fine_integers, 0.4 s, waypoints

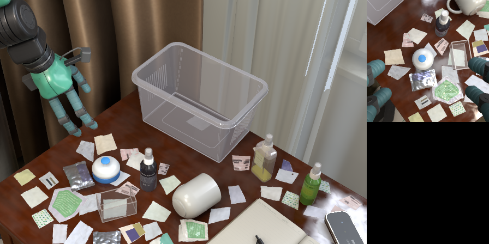R 315 395 245, -10 41 -91, 99 16 -4, 92, tips 18 -55 146, 18 53 147, -18 53 147, -18 -53 147. Camera 1154 497 1014, -71 10 -69, 9 99 5
31532,39543,24471,-18054,-20949,-3558,9185,1842,-5499,14648,1842,5287,14664,-1842,5287,14664,-1842,-5291,14663

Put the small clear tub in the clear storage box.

37337,44212,19312,-17391,-22218,-2969,8138,1842,-5040,14696,1842,4592,14654,-1842,4592,14654,-1842,-4595,14653
